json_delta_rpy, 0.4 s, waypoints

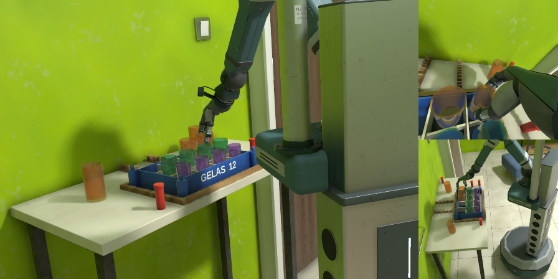R 554 233 98, 1 33 -94, 100 -3 0, 61, tips 15 9 125, 22 85 126, 4 85 126. Base. Camera -848 504 411, 96 -19 -22, -22 -97 -8

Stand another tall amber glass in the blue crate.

{"arm": {"position": {"x": 1.4, "y": -0.2, "z": 24.6}, "rotation": {"roll": -0.1, "pitch": -0.2, "yaw": 0.3}, "grip": 0.65, "thumb": {"thumb_x": 0.1, "thumb_y": -1.0, "thumb_z": 0.0}, "index": {"index_x": 0.0, "index_y": 0.7, "index_z": 0.0}, "middle": {"middle_x": 0.0, "middle_y": 0.7, "middle_z": 0.0}}}
